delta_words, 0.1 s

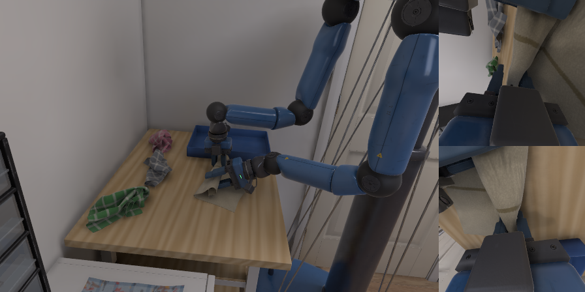R 36 563 953, 10 99 -2, -98 10 19, 23. L 6 548 841, -91 41 8, 41 91 -4, 36. Base. Camera 583, 3 44 90, 100 -6 0

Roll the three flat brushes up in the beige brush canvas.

R right 0 tipaway 0 close 3 L right 2 B500500500
